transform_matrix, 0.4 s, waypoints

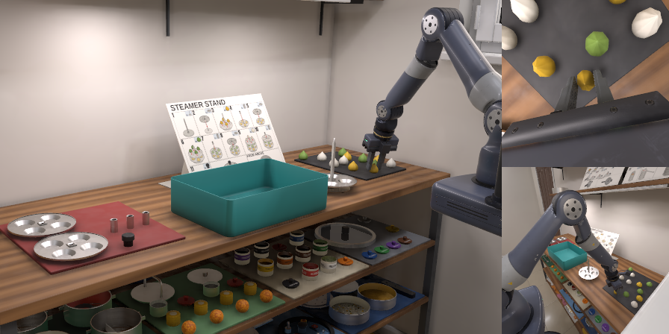R 599 -24 32, 31 -7 -95, -22 -97 0, 29. Base. Camera -911 1352 543, 84 -48 -26, -49 -87 3
matrix: 0.926 -0.222 0.306 0.599 -0.212 -0.975 -0.067 -0.024 0.314 -0.003 -0.950 0.032; gripper: 0.029
base: 0.000 0.000 0.000

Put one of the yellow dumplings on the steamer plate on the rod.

matrix: 0.926 -0.222 0.307 0.594 -0.212 -0.975 -0.067 -0.018 0.314 -0.003 -0.949 0.067; gripper: 0.027
